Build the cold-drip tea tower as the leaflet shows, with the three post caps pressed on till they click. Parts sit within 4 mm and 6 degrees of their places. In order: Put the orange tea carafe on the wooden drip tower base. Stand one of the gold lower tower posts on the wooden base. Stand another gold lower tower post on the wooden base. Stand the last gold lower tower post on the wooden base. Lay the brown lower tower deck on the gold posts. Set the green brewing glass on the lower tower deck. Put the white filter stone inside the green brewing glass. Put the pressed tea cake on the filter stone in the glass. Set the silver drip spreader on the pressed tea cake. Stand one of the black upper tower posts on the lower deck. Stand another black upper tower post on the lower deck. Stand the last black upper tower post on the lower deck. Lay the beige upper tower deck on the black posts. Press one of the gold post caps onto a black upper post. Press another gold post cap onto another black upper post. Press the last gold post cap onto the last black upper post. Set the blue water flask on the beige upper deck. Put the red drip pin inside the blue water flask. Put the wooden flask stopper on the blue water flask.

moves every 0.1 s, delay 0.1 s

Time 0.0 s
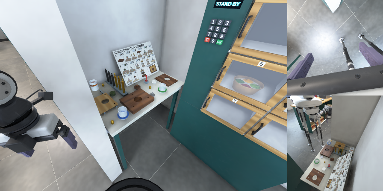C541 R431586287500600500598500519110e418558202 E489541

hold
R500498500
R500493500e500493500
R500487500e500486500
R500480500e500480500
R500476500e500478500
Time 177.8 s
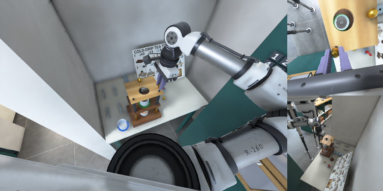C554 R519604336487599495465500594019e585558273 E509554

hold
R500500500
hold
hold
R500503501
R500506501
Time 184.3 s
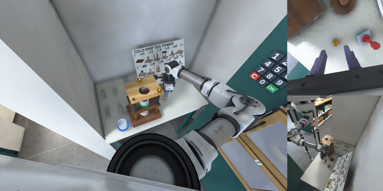C554 R540663370501600500499500600042e579584292 E509554

hold
hold
hold
R499504501
R499509501
R500516500
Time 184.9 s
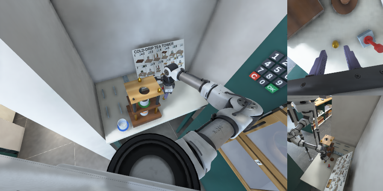C554 R540666370501600501499499600042e579586292 E509554

R500520500
R500519500
R499516500
R500512501500501500500
R500508501
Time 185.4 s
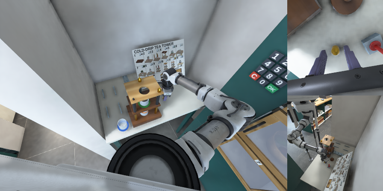C554 R539675369501600500499500600042e577591293 E509554

hold
R500501499
R500500499500500500460e501497499
R500500500500500500460e501497499
R500500500500500500460e500497501
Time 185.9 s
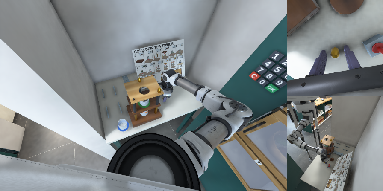C554 R539677370501600500500500600042e577592293 E509554

Re500499500
hold
hold
hold
hold
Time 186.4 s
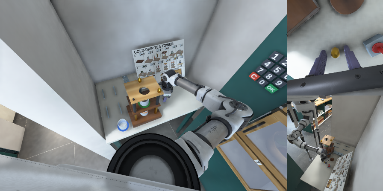C554 R540677370501600500500500600042e577592293 E509554

R500500500500500500462
hold
hold
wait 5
R500498500
R500496500
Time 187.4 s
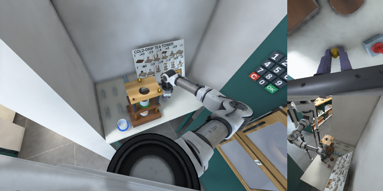C554 R540677370501600500500500600019e577592293 E509554

R500493500
R500490500
R500482500
R501472500
R500460500e505478497
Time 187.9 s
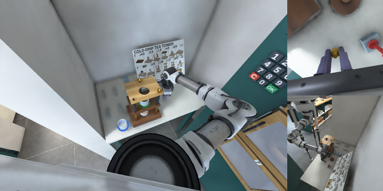C554 R539671370501600500500500600019e578590293 E509554

R499452500e505473497
R499448500e504472497
R500447500e503473497
R500447500
R500447500e500472498
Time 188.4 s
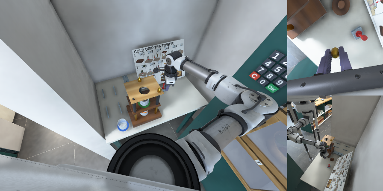C554 R539645370501600501500499600019e580577291 E509554

R499448500e499472498
R498447499e498475499
R494450495e498477498
R489455490e498476496
R482463484e498480496
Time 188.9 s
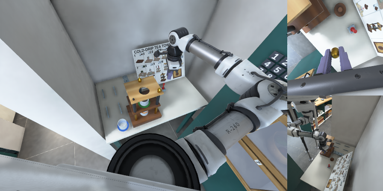C554 R537617369501600501500499600019e579563290 E509554

R475471477e499483494
R469481471e500486493
R464488466e500489495
R461494464e499491497
R461497464e498492500
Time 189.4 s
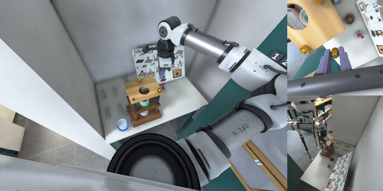C554 R521605355501600501500499600019e579554287 E509554

R461498464e496492503
R460497464e495491505
R460498464e492490508
R461498464e490490511
R463499466e488490513
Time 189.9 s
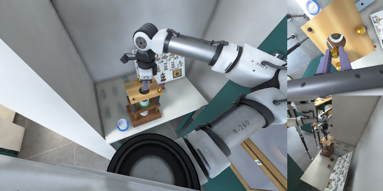C554 R500604336501600501500499600019e576549288 E509554

R466502470e487491515
R476506479
R487509489
R496507496
hold
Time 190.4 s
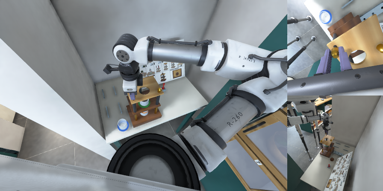C554 R487606325500600500500500600019e571545295 E509554

hold
hold
R500503501
R500506501
R499507500
R500506500
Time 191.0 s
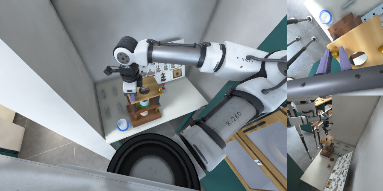C554 R487608325500600500500500600019e571546295 E509554

R500506500
R500507500
R500506500
R500504500
hold
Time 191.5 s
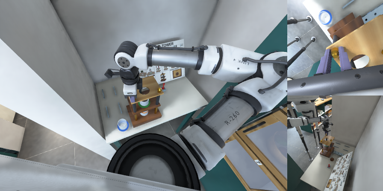C554 R487611325500600500500500600019e572548296 E509554

hold
hold
R500501500
R500502500
R500503500
R500504500
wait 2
R500502500
R500501500
R500499500
R500498500
hold
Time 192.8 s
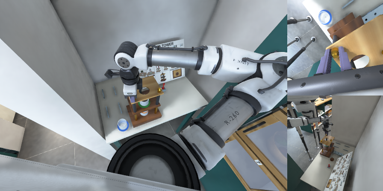C554 R487611325500600500500500600019e572548296 E509554

R500498500
hold
hold
R500502500e500497499
R500504500
R500504500
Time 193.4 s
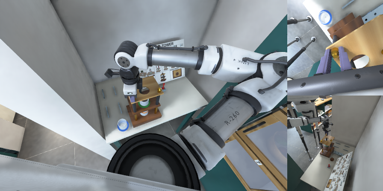C554 R487611325500600500500500600019e571547296 E509554

R500503500
R500501500
R500500500500500500515
R500500500500500500513
hold
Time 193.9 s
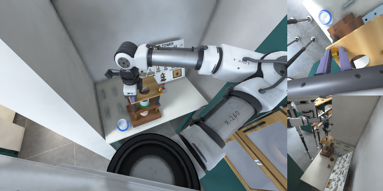C554 R487611325500600500500500600019e571547296 E509554

hold
hold
hold
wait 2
R500496500
R500492500
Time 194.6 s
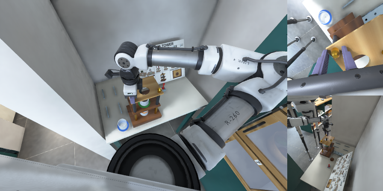C554 R487611325500600500500500600032e571547296 E509554

R500486500
R499483499500500500540
R493486496500500500540e495500506
R485493493500501499540e490506517
R476505490500505496540e478499528
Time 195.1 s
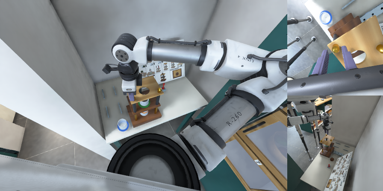C554 R486605325500600501500499600032e571546296 E509554

R470516488500509493539e465498539
R470523487500511491500e459502543
R474528488499512490500
R481532490498513490500
R487536493498513491500
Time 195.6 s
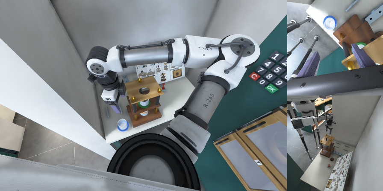C554 R472613319513599499516499599078e553546315 E509554

R492538495498512491500
R496540496497512491500
R498540497496513491500e474516518
R500540498496512491500e477519516
R501541498497511492500e480522514
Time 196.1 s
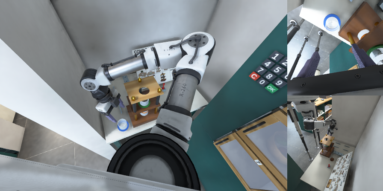C554 R468634316528595488539500592078e536552327 E509554

R501541498497509494500e484524511
R500532499498505496500e490519508
R500521499
R500510500
hold
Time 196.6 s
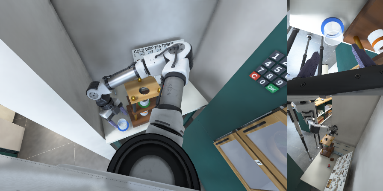C554 R468652315536591480550500587078e529562332 E509554

hold
hold
R500505500
R500511500
R500518500500501501500
R500522500
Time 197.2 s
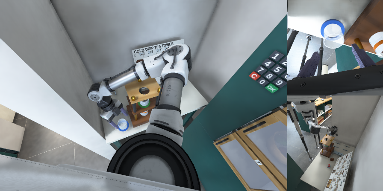C554 R468655315536591480550500587078e528564333 E509554

R499522500
R499519500
R500513500
R500508500e498502501
R500504500e496498501
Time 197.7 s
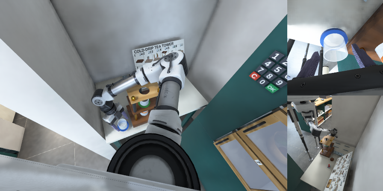C554 R468665315535592480551500586078e527571334 E509554

Re500500500
hold
R500500500500500500495
hold
hold
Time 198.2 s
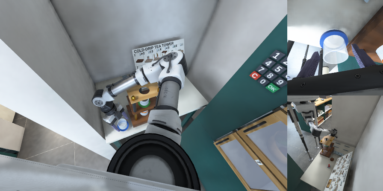C554 R468665315535592480551500586078e527570334 E509554

hold
R500500500500500500495
hold
R500500500500500500495
hold
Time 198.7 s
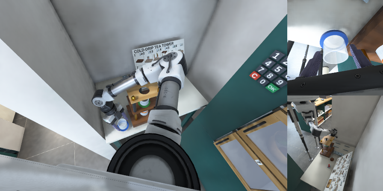C554 R468665316535592480550500586069e527570334 E509554

R500500500500500500495
hold
R500500500500500500495
hold
R500500500500500500495
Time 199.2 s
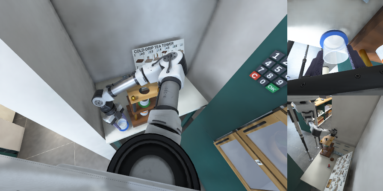C554 R468665316535592480550500586054e527571334 E509554

hold
R500500500500500500495
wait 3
R500498500
R500496500
R500493500
R500490500
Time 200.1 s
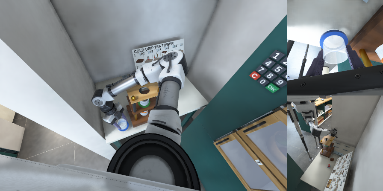C554 R468665316535592480550500586050e527570334 E509554

R500480500
R500470500e505479497
R501458500e506471494
R501449500e508466491
R501444499
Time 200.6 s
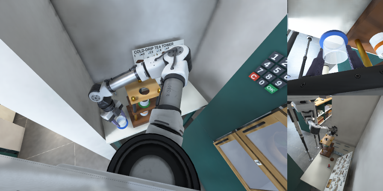C554 R468653316534592480551500586050e529562332 E509554

R500443499
R500443499e507470488
R501443500e507470487
R502444501e507472486
R504445502500499499500e508473485
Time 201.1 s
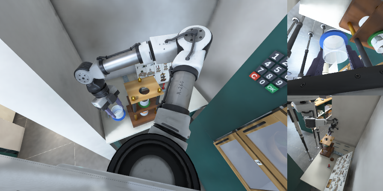C554 R468622315534592480551500586050e534545326 E509554

R510448507500495499500e511477484
R517454512499489499500e515484484
R522465516499479499500e517493487
R524475518500471500500e517501490
R524483519500467500500e520507492
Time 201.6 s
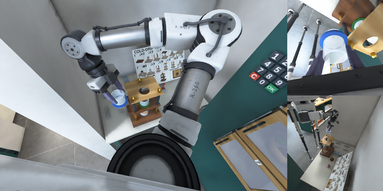C554 R474597319537592486536500593050e541536318 E509554

R524488520500467499500e520511493
R524492520500467499500e523504486
R524495520500467500500e526499479
R524496520500466500500e530504477
R525499520500467500500e531503473
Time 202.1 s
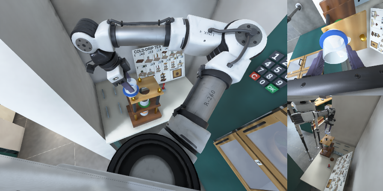C554 R487591329539592510476500597050e553538311 E509554

R526506521500472500500e532508472
R526512519501479500500e529517477
R518516513500488500500e519519488
R508516506
R502510502
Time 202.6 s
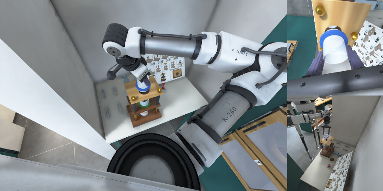C554 R500595339531592525437500577050e568545299 E509554

hold
hold
R500503500
R500506501
R500506501
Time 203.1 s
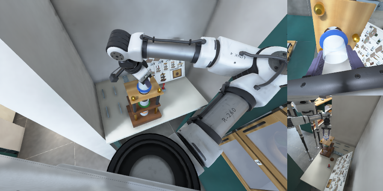C554 R501598340531592525436500577050e569546299 E509554

R499505500
R499507499501500500500
R500509500
R501510500
R500509500
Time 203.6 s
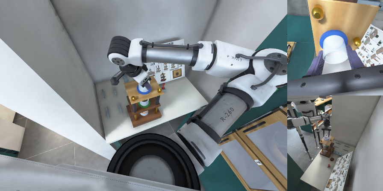C554 R501602340532591526436500577050e569548300 E509554

R499506500
R499504500
hold
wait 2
R501500500500500500518
hold
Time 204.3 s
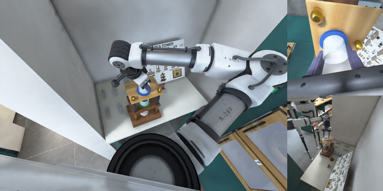C554 R501605340532591526436500577050e569550301 E509554

hold
hold
hold
hold
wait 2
R500498500
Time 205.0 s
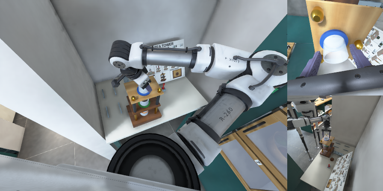C554 R501605340532591526436500577068e569550301 E509554

R500494500
R500489500
R500485500
R500481500e499488495
R501479500500500500469
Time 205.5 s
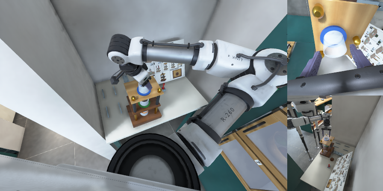C554 R501600340531591526436500577068e569548300 E509554

R505483506
R511492515
R518505526498499502500
R523516533497498503500e512517493
R526522537496498504500e510506489
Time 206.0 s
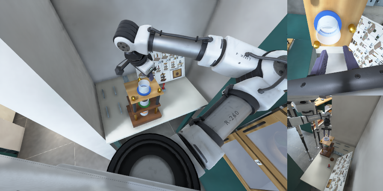C554 R507596347529592525436500576037e571547297 E509554

R527524539495497505500e508505491
R527523540495496506500e507515497
R527524540495496506500e506523502
R527524540495497506500e503524506
R527524539495497506500e500523509
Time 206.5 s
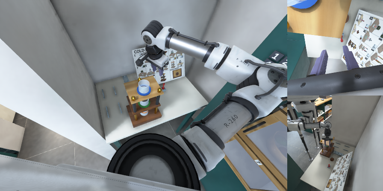C554 R522608368519597517431501573037e574554295 E509554

R526525539495496506500e497520511
R526527538495496505500
R523533535495497505500
R520538530495497505500
R515545523495496505500
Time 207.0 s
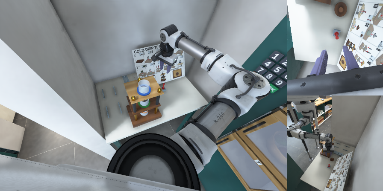C554 R536623386508599508427501569037e572566302 E509554

R510549516495496505500
R505551508496497504500
R502548503497499502500
R500536501
R500523500
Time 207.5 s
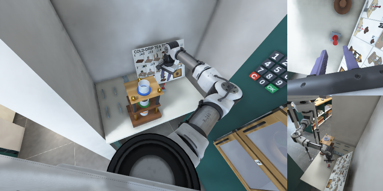C554 R540648392501600500424501565037e568582307 E509554

R500510500501500500500
R500503500
hold
hold
R500504500
R500508500
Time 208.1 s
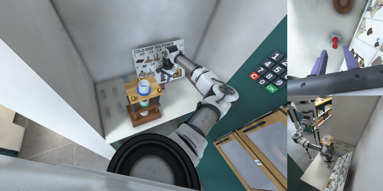C554 R540652392501600501424501565037e568586307 E509554

R500514500
R500517500
R499518500e498506501
R499515500500499501500
R500510500
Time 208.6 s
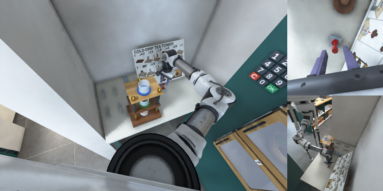C554 R540659392501600501424501565037e567589307 E509554

R501507500500500500500
hold
hold
R499500500500500500495
hold
hold
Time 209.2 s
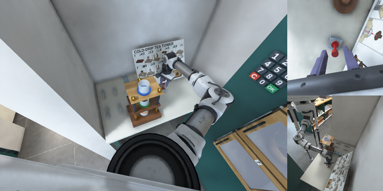C554 R540663392501600501424501565037e567591307 E509554

hold
R500500500500500500495
hold
R500500500500500500495
hold
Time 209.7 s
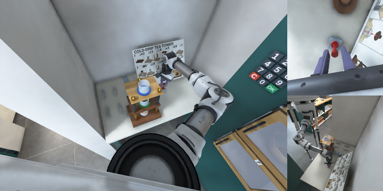C554 R540663392501600500424501565027e567591308 E509554

R500500500500500500495
hold
R500500500500500500495
hold
R500500500500500500495
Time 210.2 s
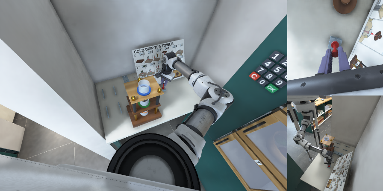C554 R540663392501600500424501565015e567591308 E509554

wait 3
R500497500
R500493500
R500487500
R500482500
R500472500
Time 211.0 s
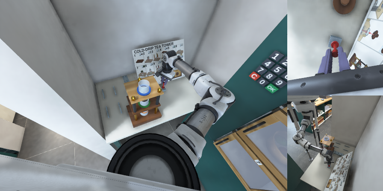C554 R540659392501600501424500565015e567590307 E509554

R500463499e504479499
R499454497e504475499
R497447495e504474498
R493446490e505474496
R489449485e505473494
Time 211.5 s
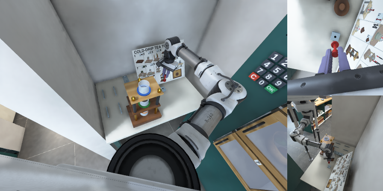C554 R539637390501600501424500565015e569580306 E509554

R485451479e507475490
R482454474e507478489
R479457470e507477488
R477461467
R477462466
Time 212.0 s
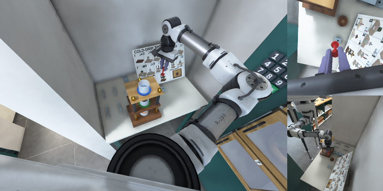C554 R529612378501600501424500565015e573566301 E509554

R477462466e503477489
R476462466e500465487
R476462466e498463487
R476462466e497470489
R477463467e497476491
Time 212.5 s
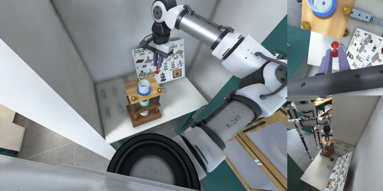C554 R516591360501600501424500565015e574551295 E509554

R476464466e495478493
R476466466e495481494
R478478469e496486495
R481494473e498492496
R486516481e502502498
